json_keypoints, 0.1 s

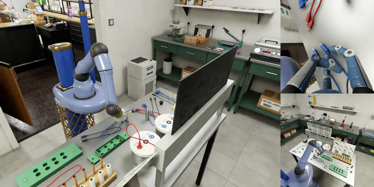R 400 83 18, -24 60 -76, 30 -70 -64, 24, tips 0 28 102, 15 7 146, -13 7 147. Base. Camera 1102 -564 794, -57 64 -51, 75 67 2
{"arm": {"points": [429.2, 11.4, 109.3, 393.8, 98.7, 31.8, 406.8, 67.8, 3.5], "thumb": [0.0, 28.4, 102.3], "index": [14.8, 7.5, 146.1], "middle": [-13.4, 6.6, 146.5]}, "base": [0.0, 0.0, 0.000]}

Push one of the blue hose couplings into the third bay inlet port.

{"arm": {"points": [429.3, 12.1, 106.9, 394.3, 98.3, 28.3, 406.5, 69.3, 1.8], "thumb": [0.0, 28.3, 102.3], "index": [5.8, 7.5, 147.1], "middle": [-4.4, 7.6, 146.5]}, "base": [0.1, 0.0, 0.000]}
